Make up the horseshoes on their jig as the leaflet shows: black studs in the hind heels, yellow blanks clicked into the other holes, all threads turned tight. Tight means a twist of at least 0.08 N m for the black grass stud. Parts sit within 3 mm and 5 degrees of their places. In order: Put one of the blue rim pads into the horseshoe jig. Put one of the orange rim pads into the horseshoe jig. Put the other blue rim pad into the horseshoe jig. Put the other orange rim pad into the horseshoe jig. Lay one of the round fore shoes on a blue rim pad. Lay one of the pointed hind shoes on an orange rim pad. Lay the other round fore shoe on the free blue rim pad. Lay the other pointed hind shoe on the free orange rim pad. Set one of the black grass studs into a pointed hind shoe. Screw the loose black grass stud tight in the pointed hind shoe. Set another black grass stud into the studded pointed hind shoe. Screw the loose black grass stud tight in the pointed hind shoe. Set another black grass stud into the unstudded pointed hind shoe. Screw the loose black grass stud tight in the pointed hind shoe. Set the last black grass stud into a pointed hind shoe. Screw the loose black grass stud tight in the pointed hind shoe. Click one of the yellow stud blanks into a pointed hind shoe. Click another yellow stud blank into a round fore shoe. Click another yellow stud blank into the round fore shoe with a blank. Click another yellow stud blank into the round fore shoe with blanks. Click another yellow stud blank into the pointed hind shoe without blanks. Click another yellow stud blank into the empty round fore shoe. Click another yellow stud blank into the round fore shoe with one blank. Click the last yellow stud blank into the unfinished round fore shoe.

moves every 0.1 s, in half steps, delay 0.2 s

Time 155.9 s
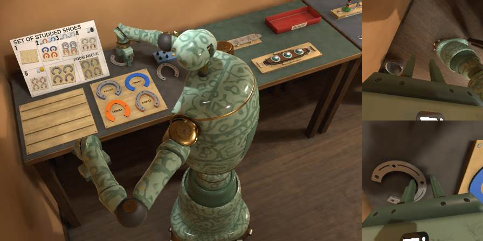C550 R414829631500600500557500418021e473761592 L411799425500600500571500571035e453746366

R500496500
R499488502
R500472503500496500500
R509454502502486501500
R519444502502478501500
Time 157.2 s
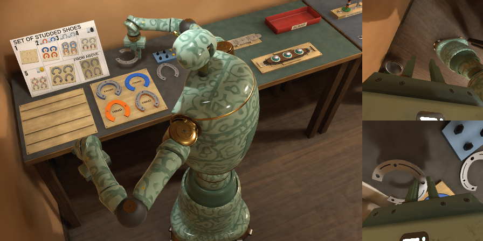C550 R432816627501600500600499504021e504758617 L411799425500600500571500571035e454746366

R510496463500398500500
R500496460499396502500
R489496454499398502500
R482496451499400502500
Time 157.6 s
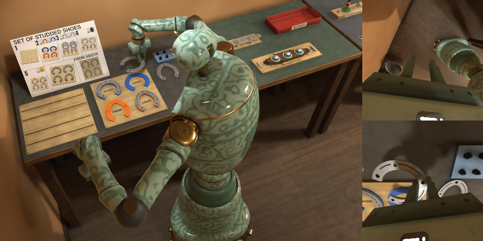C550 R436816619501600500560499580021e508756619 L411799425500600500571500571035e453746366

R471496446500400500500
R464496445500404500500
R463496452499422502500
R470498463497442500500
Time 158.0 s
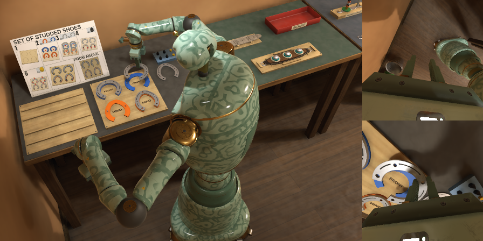C550 R432816609501600501498499600021e501753617 L411799425500600500571500571035e453746366

R482504477497466500500
R494510491499486502500
R500510497
R502504501
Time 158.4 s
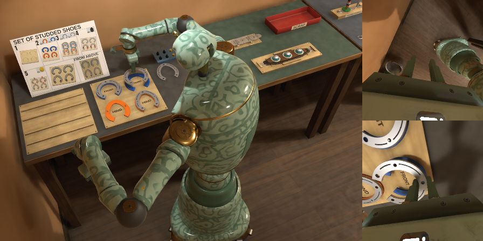C550 R426817603500600500461500592021e497754614 L411799425500600500571500571035e453746366

R500502500498500499500
R501500498
hold
R503498500
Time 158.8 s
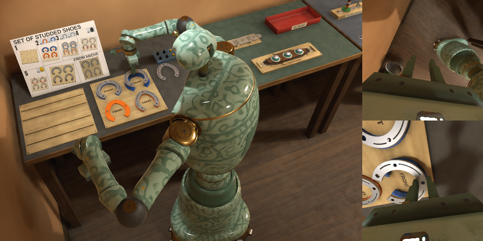C550 R426819603500600500461500592021e497754614 L411799425500600500571500571035e453746366

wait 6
R501496498
hold
hold
R501506498
R502516501498498499500
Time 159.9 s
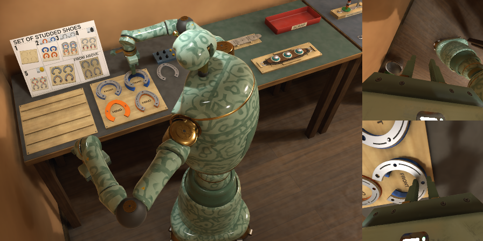C550 R426819603500600500461500592021e497754614 L411799425500600500571500571035e453746366

R502522501
R502518501500498500500
R501510498
hold
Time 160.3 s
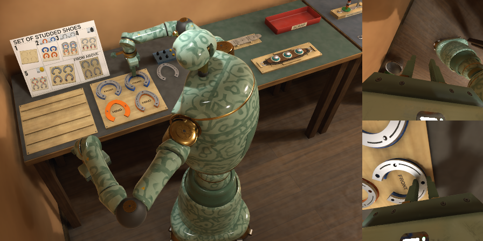C550 R426824603501600500459500591021e496757614 L411799425500600500571500571035e453746366

hold
hold
R500498500500500500514
hold
R503500500
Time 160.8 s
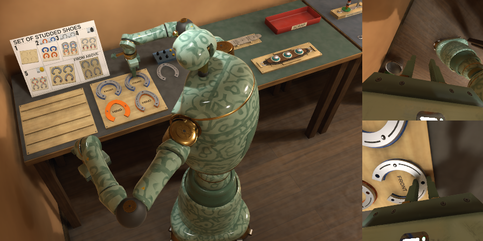C550 R426825603500600500459500591027e496757613 L411799425500600500571500571035e453746366

hold
R503494500
R500482500
R509470504500494500500
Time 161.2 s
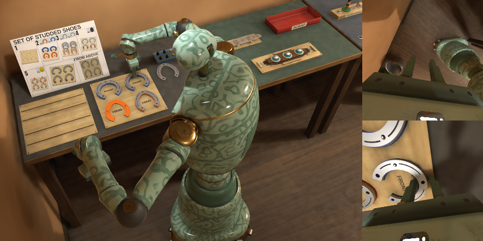C550 R426824603501600500459500591035e496757614 L411799425500600500571500571035e453746366

R526460512500482500500
R554464525500464500500
R583482540500444500500
R603496550500428500500
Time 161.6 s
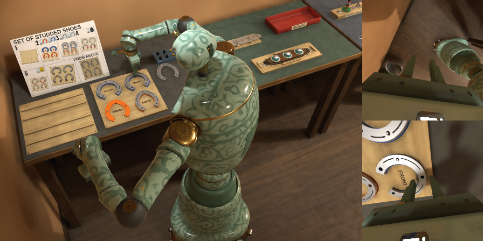C550 R430818605500600500451500587035e502752617 L411799425500600500571500571035e453746366

R610498553500422500500
R602504547498428499500
R582512537500444497500
R554518525501464498500
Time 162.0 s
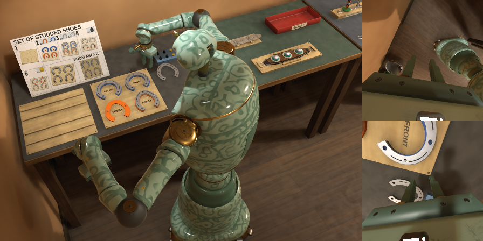C550 R454817616500600500411500545035e525749624 L411799425500600500571500571035e453746366

R526520512500482500500
R508518503
R502512501
hold
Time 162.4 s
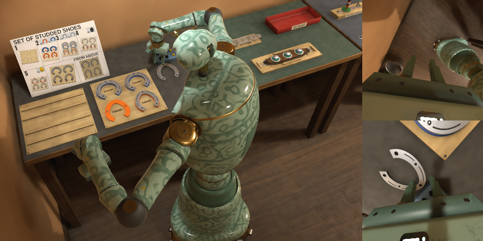C550 R461820620500600500404500529035e531750625 L411799425500600500571500571035e454746366

hold
R501500498
hold
R500500500
